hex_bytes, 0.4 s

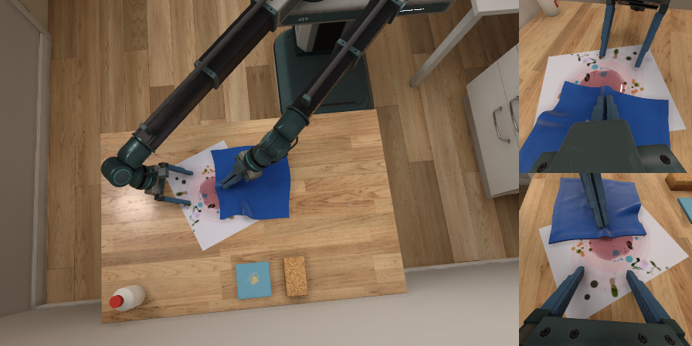R -220 1156 207, 63 78 -4, -6 0 -100, 80. L -101 1148 218, -60 74 -30, -44 0 90, 4. Camera 1172, 0 98 21, 100 0 0

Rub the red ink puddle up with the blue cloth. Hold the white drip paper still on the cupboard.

7FA8007FF8008008000009B39D39AF7F47D97F3EF2
